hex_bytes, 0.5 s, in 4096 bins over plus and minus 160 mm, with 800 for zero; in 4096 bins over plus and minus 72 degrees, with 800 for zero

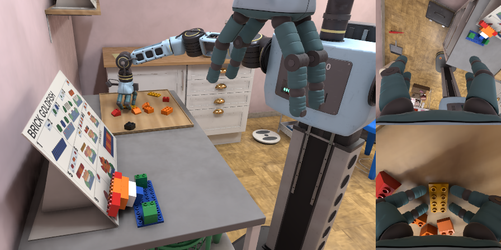R -253 507 1155, 0 100 0, 11 0 99, 36, tips 19 -26 111, 19 26 111, -19 26 111, -19 -26 111. L 95 105 331, 0 100 0, -61 0 79, 112, tips 19 66 131, 19 -66 131, -19 -66 131, -19 66 131. Base. Camera 511, 2 45 89, 100 -4 0

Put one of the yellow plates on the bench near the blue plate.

800800800800800800DA78008837E48007777EA80077D7E58008877EA800800800800800800000800800800800800800800800800800800800800800800
